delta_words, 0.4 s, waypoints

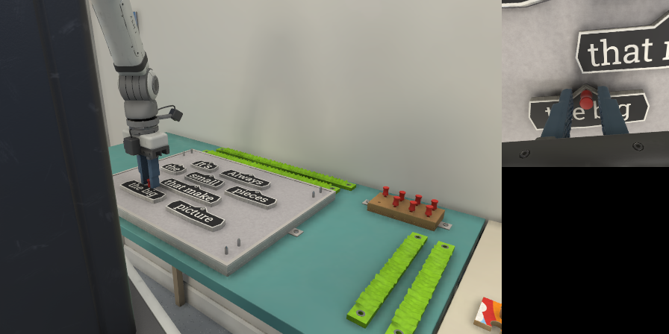R -240 339 790, 0 100 0, 77 0 -64, 26. Base. Camera 1183, 0 36 93, 100 0 0

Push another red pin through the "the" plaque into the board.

R right 16 up 25 near 3 B500500500
